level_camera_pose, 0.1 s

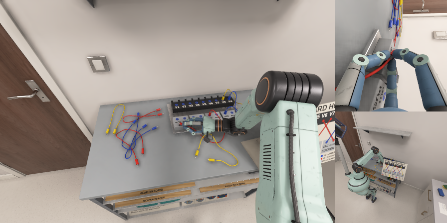R 95 608 465, -94 27 23, -9 -81 58, 7, tips 0 -11 147, 11 5 147, -9 7 147. Base. Camera 1523, 0 74 68, 100 0 0
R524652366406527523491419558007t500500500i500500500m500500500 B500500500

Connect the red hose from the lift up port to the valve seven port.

R523651366406529518487421561000t500511494i486492492m515490491
